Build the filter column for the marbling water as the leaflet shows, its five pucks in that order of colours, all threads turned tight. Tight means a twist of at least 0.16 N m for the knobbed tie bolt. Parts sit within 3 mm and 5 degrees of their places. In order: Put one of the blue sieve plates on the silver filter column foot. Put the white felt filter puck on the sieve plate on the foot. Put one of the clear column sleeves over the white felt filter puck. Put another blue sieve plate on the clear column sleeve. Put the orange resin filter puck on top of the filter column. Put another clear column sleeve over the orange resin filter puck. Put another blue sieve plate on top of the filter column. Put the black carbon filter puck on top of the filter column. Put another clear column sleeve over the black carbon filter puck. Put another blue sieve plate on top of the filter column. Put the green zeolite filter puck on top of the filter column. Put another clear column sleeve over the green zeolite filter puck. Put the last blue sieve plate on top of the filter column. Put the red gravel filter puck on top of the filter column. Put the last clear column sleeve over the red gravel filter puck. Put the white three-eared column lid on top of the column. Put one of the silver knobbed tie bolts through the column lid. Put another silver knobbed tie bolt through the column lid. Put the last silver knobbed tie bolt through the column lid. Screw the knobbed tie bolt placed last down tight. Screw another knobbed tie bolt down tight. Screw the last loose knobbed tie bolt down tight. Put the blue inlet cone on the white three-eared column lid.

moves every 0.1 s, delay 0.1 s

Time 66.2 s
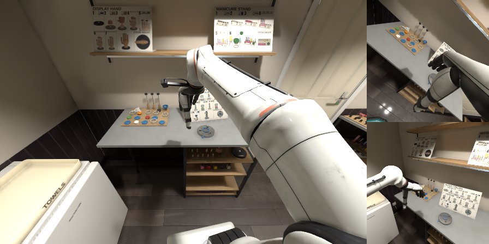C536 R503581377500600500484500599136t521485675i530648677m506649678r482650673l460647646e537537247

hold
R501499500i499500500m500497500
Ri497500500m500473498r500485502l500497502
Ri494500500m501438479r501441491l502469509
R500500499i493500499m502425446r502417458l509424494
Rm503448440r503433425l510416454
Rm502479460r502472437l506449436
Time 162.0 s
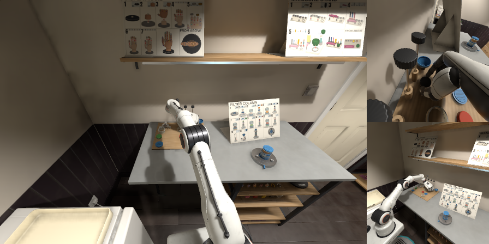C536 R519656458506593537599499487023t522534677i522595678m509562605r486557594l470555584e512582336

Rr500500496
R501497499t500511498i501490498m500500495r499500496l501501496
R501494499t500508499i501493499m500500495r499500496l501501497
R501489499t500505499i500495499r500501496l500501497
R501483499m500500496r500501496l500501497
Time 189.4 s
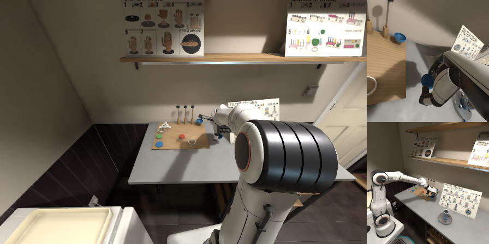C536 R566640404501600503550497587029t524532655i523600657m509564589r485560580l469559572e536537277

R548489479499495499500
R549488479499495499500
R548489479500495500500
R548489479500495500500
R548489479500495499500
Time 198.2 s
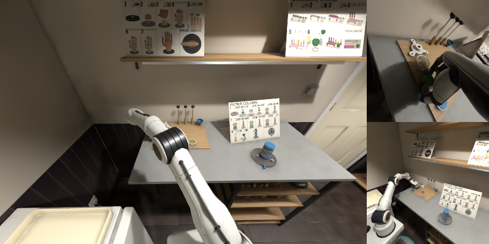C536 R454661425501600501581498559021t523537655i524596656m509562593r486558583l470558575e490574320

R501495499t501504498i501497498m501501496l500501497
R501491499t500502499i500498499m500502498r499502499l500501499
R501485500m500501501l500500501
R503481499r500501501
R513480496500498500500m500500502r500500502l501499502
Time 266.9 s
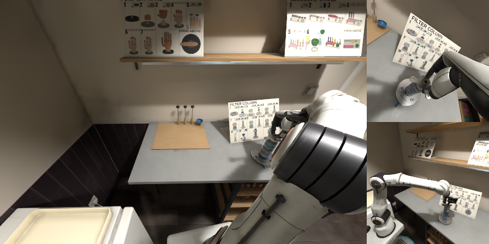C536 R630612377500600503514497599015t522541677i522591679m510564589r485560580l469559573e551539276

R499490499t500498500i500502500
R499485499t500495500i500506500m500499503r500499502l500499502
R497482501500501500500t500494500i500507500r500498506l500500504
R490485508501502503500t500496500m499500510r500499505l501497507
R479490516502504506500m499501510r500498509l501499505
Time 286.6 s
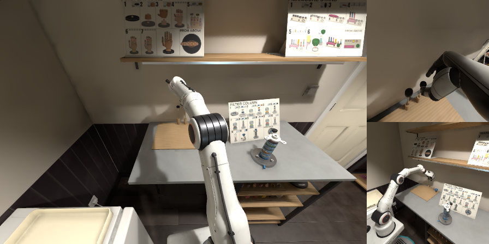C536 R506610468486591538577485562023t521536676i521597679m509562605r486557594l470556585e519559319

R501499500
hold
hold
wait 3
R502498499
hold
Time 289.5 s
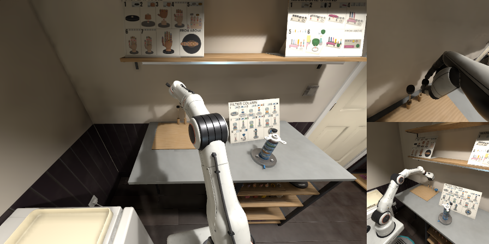C536 R506615469486591539577485563010t522542676i522585678m509562603r486557591l470556582e519559319

R501491499m500500495r500500496l501501496
R501482499m500500495r500500496l501501496
R501472499m500500496r499500496
R501467499m500500496r499501496l500501497
R501469499m500500496r500501496l500501497
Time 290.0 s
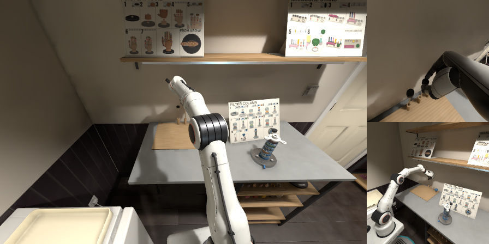C536 R506603469486591539577485563010t522543676i522585678m509562596r486557585l470558577e519559319

R501476499
R500486499m500500496r500501496l500501497
R500493499
Rm500501496r499502498l500501498
hold
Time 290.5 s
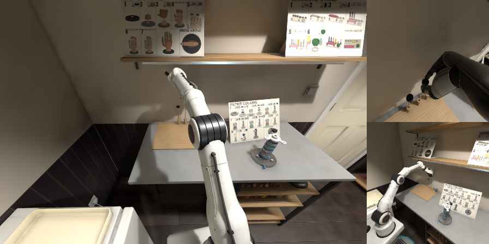C536 R505598469486591539577485563010t522543676i522585678m510563590r486559580l469559573e519560320

Rm500501498r499502499
hold
R502498498501499500500
R507496495501493500500
R513494489500487500500
R526492478500486501500
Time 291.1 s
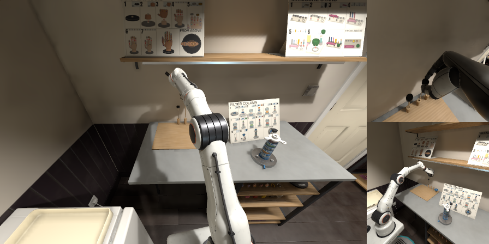C536 R508598467482591537570485570010t522543676i522585678m510564589r485560580l469559573e522555315

R536492469500487501500
R542491463500488501500
R542492462500488501500
R544492462500489500500
R544491463499489500500
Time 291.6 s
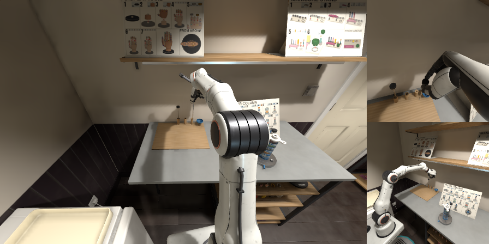C536 R525594450474591534554485583010t522543676i522585678m510564589r485560580l469559573e533542294

R543490464499489500500
R543490464499489500500
R543489465499488500500
R544488465499488500500
R544488465499488501500
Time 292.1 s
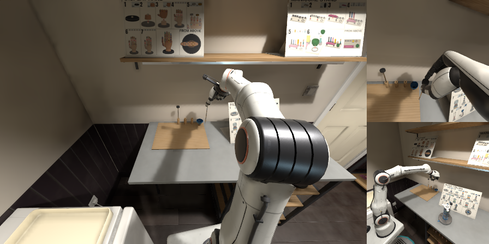C536 R550589429468591527533484593010t522543676i522585678m510564589r485560580l469559573e538538280

R542487466499488501500
R544486467499488500500
R543485468498488500500
R544486467498487500500
R544485467499487501500
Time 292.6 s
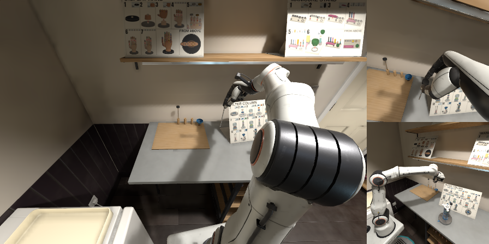C536 R573582412463591519512484598010t522543676i522585678m510564589r485560580l469559573e544538278

R544486467499487501500
R543486468498487501500
R543486467498487500500
R543486467498487500500
R542486468498487501500
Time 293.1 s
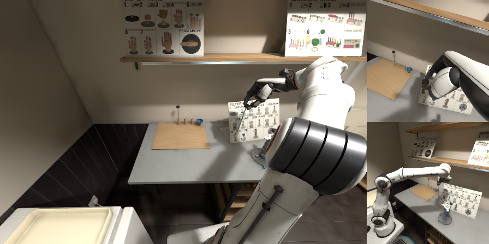C536 R596574394460591511490484598010t522543676i522585678m510564589r485560580l469559573e557542284

R542487468498486501500
R539490470498486501500
R535492472498487501500
R529497477498489501500
R521502483498491501500
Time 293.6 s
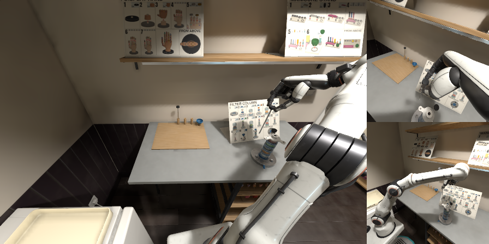C536 R615569379459591503469484594010t522543676i522585678m510564589r485560580l469559573e578555293

R512504490498493501500
R504503495
hold
hold
hold
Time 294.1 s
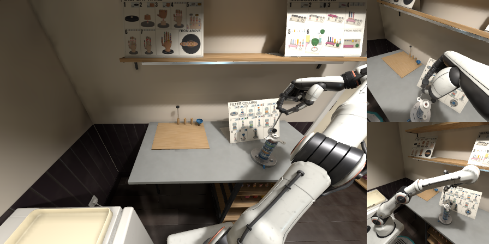C536 R620570375458591498462485591010t522543676i522585678m510564589r485560580l469559573e585561296

R499499499499499500500
hold
R498500500499500500500
R496501503498500500500
R496503505498500500500
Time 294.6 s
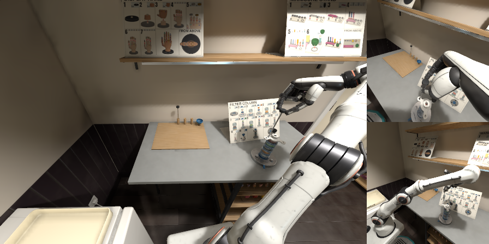C536 R619570376458591496462486591010t522543676i522585678m510564589r485560580l469559573e586563297

R497506504
R498506501
R499503499
R499501498
hold
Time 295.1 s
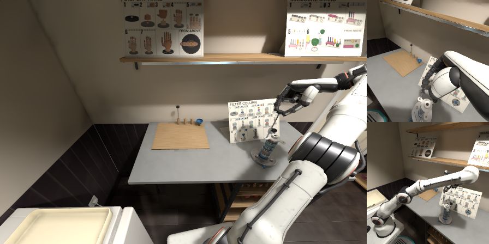C536 R619573377458591495462487592010t522543676i522585678m510564589r485560580l469559573e585562297

R499499499
hold
hold
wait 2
R498500499
R497500499
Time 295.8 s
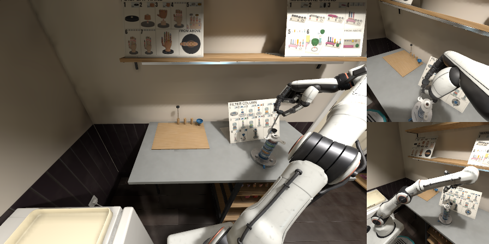C536 R619573377458591495462487592010t522543676i522585678m510564589r485560580l469559573e585562297

R497499499
hold
hold
R499509499
R499519499
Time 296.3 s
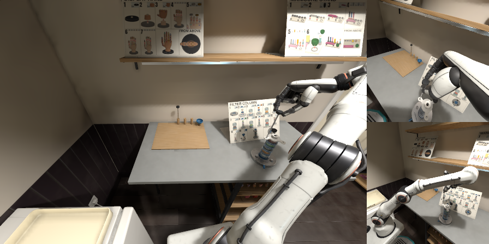C536 R618575377458591495462487592010t522543676i522585678m510564589r485560580l469559573e583560296

R498529499500499500500
R498534499500497500500
R499537499500496500500
R499535500500497500500
R499528500500498499500
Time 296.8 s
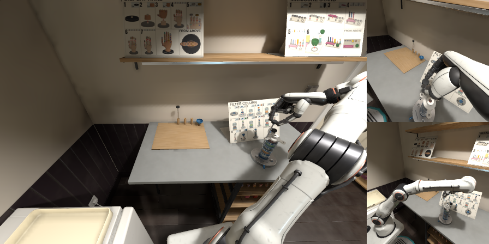C536 R618591377458590493458487590010t522543676i522585678m510564589r485560580l469559573e580557294

R499520499
R499510499
R499504499
R499500499500499500500
R499499499
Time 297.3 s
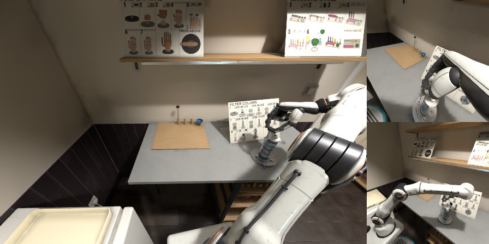C536 R618600377459591493457488589010t522543676i522585678m510564589r485560580l469559573e580557294

hold
hold
R499505498501500500500
R499511497502501500500
R500514497502501501500
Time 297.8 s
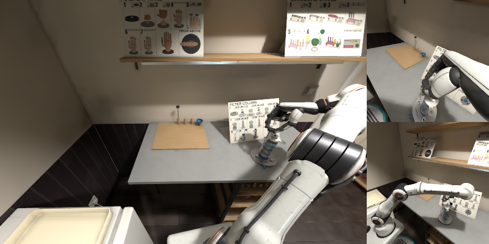C536 R618601377458591493456487589010t522543676i522585678m510564589r485560580l469559573e579556294

R499513498502500501500
R499513499
R499512499
R499508500
R499505500
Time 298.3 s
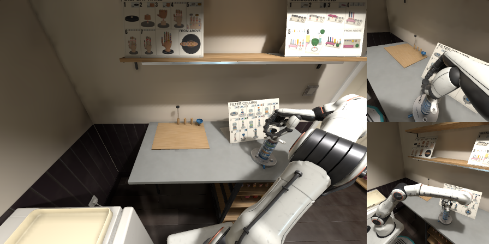C536 R618609376457590495457484589010t522543676i522585678m510564589r485560580l469559573e580556293

R499503499
R499503499
R499503499
R499505499
R499505499500500499500
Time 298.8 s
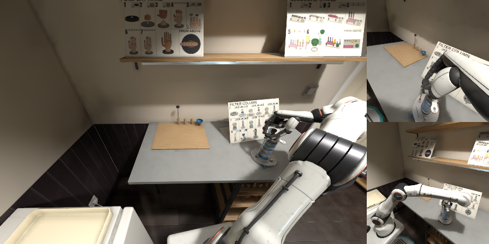C536 R618610377457590495457484589010t522544676i522585678m510564589r485560580l469559573e580556293

hold
hold
hold
R499500499500505500500
R499500498500512500500t499508499i501491498r500501499
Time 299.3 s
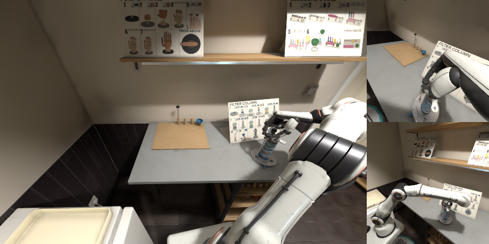C536 R618611377458591496457484589010t522544676i522585678m510564589r485560580l469559573e579555292

R499499497501521500500t499507499i501492498
R499500496501528499500
R500500496500531499500t500506498i501493498
R499500496500532499500
R498500496501531498500
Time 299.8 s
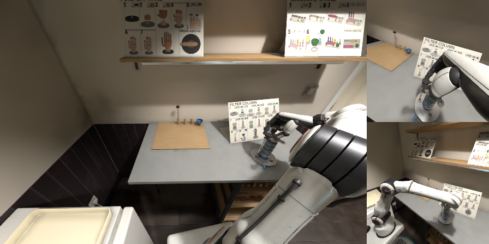C536 R619611377460590516506485599010t521544676i522585678m510564589r486561580l469559573e562542279

R498500496501531498500i501494498
R497500497501532498500
R497500497500531498500
R497500497500529498500
R497500498500527498500
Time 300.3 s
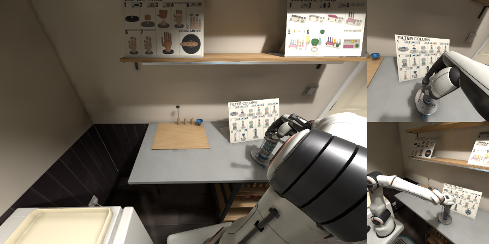C536 R619612376475590535558485580010t521543676i522586678m510564589r486561580l469559573e539536266

R497499499500520498500
R498499500500511498500
hold
hold
hold
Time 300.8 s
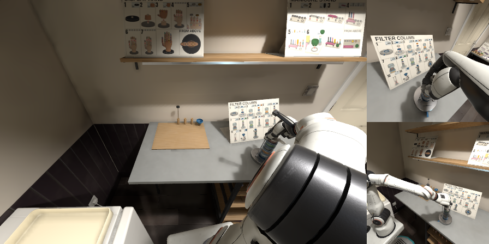C536 R619612376483591539572484567010t521543676i522586678m510564589r486561580l469559573e533536261

R500497501498500500500
R500495501497500501500
R500495501497500501500
R501497500498500501500
R500498500
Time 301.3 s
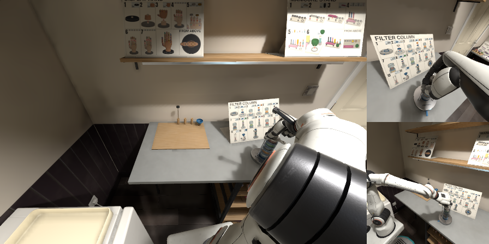C536 R619610376482592536572488568010t521543676i522586678m510564589r486561580l469559573e534536262

hold
hold
hold
hold
R500500501
hold
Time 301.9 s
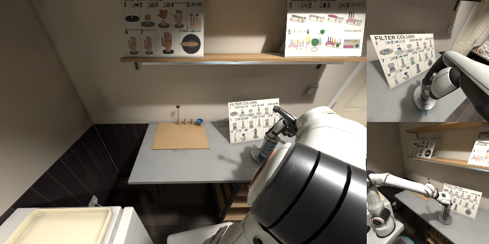C536 R619610376482592535573488568010t521543676i522586678m510564589r486561580l469559573e534536262

hold
Rt502506499
hold
hold
R500501500499500499500
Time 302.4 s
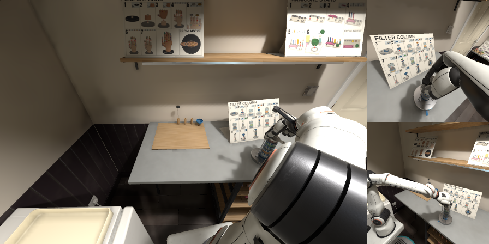C536 R619610377482592535573488568011t523543676i522585678m510564589r486561580l469559573e534536262

R499503500499500498500
R499503500
R499504500t499507499
R500504500
R500504500
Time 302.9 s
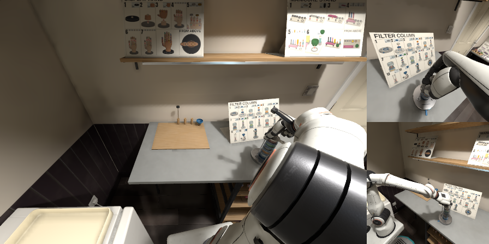C536 R619612377483592534572488568011t522543677i522585678m510564589r486561580l469559573e534536262

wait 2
Rt500505499i501496499
Rt500502500i500499500
Rt500499500i500501500
Rt500499500
Rt500498500i500502500
Rt500498500i499503500
Rt500495500i499507500m500499502r500499502l500499502
Rt499494500i499508500m500500503l500500504
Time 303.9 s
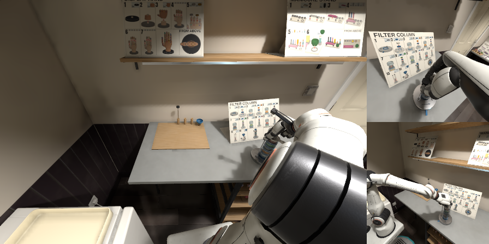C536 R619613377483592534572488568016t522539677i522589678m510564589r486561580l469559573e534536262

Rt499497500m499498510r500497508l501497507
Ri500504500m499499507r500498505l501499505
Rm500497507l501498507
Rm500498505r500500503l501498504
R499498499m500499505l501499504
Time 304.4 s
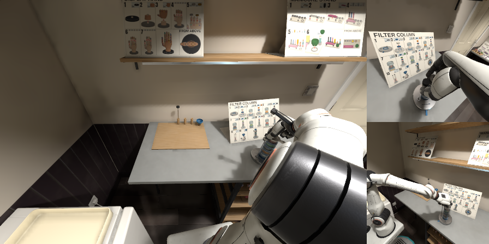C536 R619613377483592534572488568022t521535677i522598678m509560599r486558587l469556582e534536262

Rr500500503
R500497500m500501502r500500503
R500494500m500501502r500500503
R500491500m500501502r500500503
R499486499m500501502
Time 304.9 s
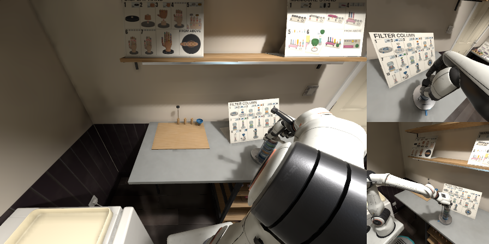C536 R619611377483592534572488568023t521535677i522598678m509560604r486558592l470556585e534536262

R497483501m500501502
R488484508
R477490516
R464496525501500500500
R454499532
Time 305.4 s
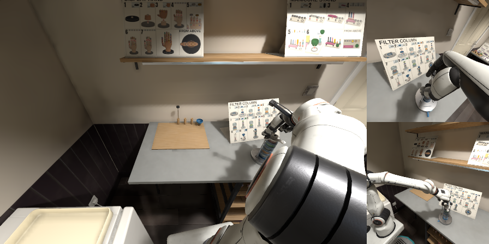C536 R612604381483592534572488568023t521535677i522598678m509561606r486558593l470556585e531536259

R449501535
R449500536501500500500
R450500535
R449500535
R450501535501500501500
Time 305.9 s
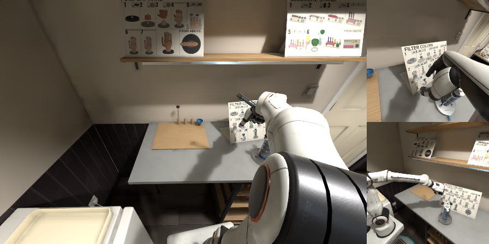C536 R583605403484592535573487567023t521535677i522598678m509561606r486558593l470556585e533536260

R449501536
R450501535502500501500
R449501536
R449502535
R450501534501500501500
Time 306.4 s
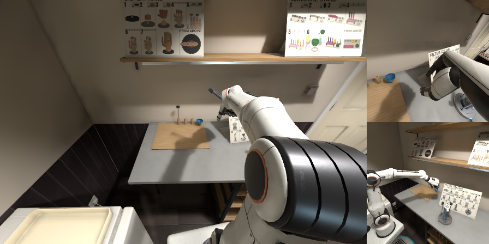C536 R558606421484592536573486567023t521535677i522598678m509561606r486558593l470556585e535536272

R450501534
R451501534
R450501536502500501500
R451500535
R449500535
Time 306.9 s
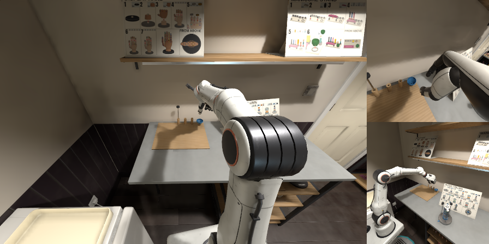C536 R528607442484592537574486566023t521535677i522598678m509561606r486558593l470556585e530541291

R450501534
R450501535
R451501535502500500500
R453502533
R458503529
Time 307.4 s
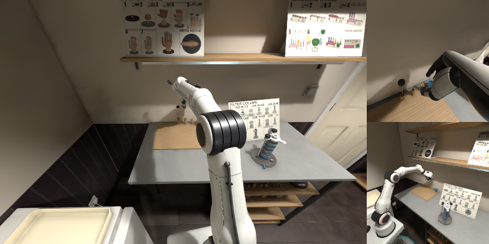C536 R504608459484592537574486566023t521535677i522598678m509561606r486558593l470556585e519554312

R469504522
R479505514
R490503507502500501500
R497500502
R501499500
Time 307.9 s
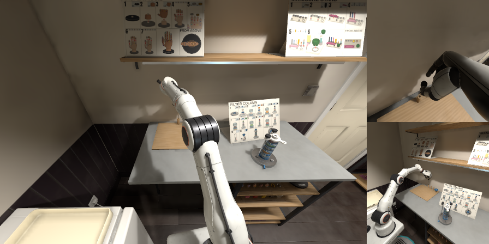C536 R491610468484591538574485565023t521535677i522598678m509561606r486558593l470556585e514562321

hold
hold
hold
hold
R503498499
hold
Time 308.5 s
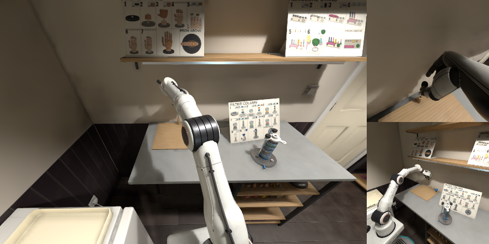C536 R491610469484591539574485566023t521535677i522598678m509561606r486558593l470556585e514562321

hold
hold
R499505498
R498511498
R499512499
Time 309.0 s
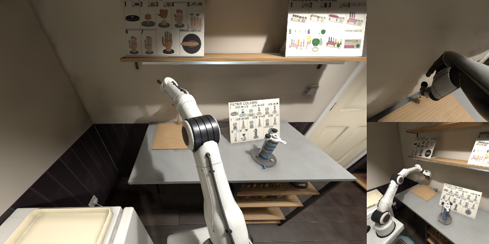C536 R491612468484591539574485566023t521535677i522598678m509561606r486558593l470556585e514562320

R500508499
R501504499
R501502498
hold
hold
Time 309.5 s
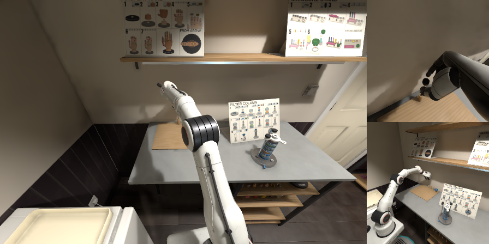C536 R491615468484591539574485566023t521535677i522598678m509561606r486558593l470556585e514562320

hold
Rt500506500i500496500
hold
Rt500506500i500496500
Rt500505500i500496500
Rt500505500i500496500
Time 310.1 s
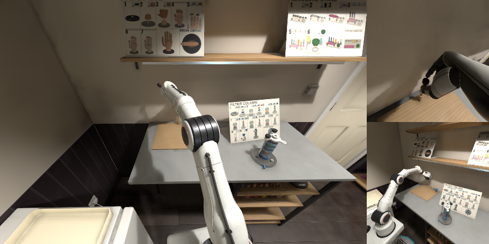C536 R491615468484591539574485566012t522544677i522592678m509561606r486558593l470556585e514562320

Rt500505500i500495500
Rt500505500i500495500
Rt500501499i500499499
Rt500505498i500495498m500500498r500500499l500500499
Rt501510497i501491497m500499495r500500496l501500496
Rt500512497i501490498
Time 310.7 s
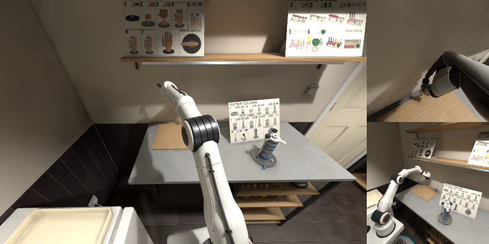C536 R491615468484591539574485566008t522546677i522589678m509561604r486558592l470556583e514562320

Rm500500495r500500496l501501496
R501494499m500500495r500500496l501501496
R501487499t501510497m500500495r500501496
R501477499m500500496r500501496l500501497
R501468499m500500496r500501496l500501497
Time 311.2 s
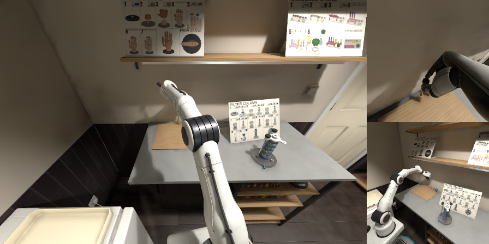C536 R491612468484591539574485565007t521547676i522589678m510561596r486558586l470557578e514562320

R501466499m500500496r499501496l500501497
R501472499m500501496r499501496l500501497
R501482499
R501490499m499502498r500502498l500501498
hold
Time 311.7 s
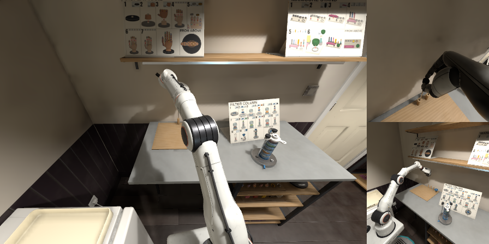C536 R491599468484591539574485566007t521547676i522589678m510562591r486559580l469559573e513563322

R501498499
hold
hold
R507496493500495500500
R515493485500491500500
R526490472500492500500
